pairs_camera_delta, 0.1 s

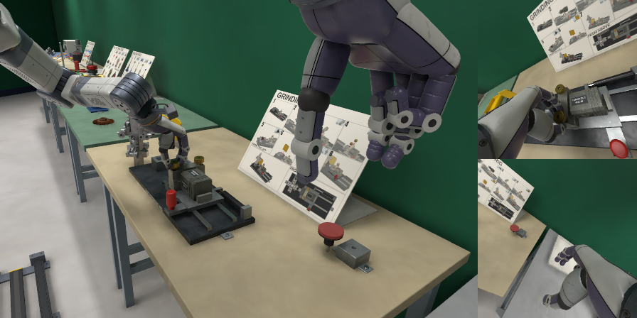R 92 -1 272, -3 92 38, 87 -16 46, 71, tips 15 4 124, 23 90 126, 6 90 125, -10 41 66, -22 39 59. L -172 9 867, -3 92 38, -55 30 -78, 21, tips 15 -29 124, 24 -64 125, 6 -65 125, -10 -40 63, -21 -39 57. Base. Camera 466, 4 -92 -38

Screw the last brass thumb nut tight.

R: position x=+0 y=+0 z=+0 grip=+1 thumb thumb_x=+0 thumb_y=+0 thumb_z=+0 index index_x=+0 index_y=+0 index_z=+0 middle middle_x=+0 middle_y=+0 middle_z=+0 ring ring_x=+0 ring_y=+0 ring_z=+0 little little_x=+0 little_y=+0 little_z=+0 | L: position x=+0 y=+0 z=+0 rotation rx=-0.1 ry=+2.5 rz=+1.1 grip=-15 thumb thumb_x=+2 thumb_y=-20 thumb_z=-6 index index_x=-2 index_y=+9 index_z=-2 middle middle_x=+0 middle_y=+7 middle_z=-3 ring ring_x=+0 ring_y=+0 ring_z=-2 little little_x=+0 little_y=+0 little_z=-2 | base forward=+0 left=+0 turn_left=+0.0
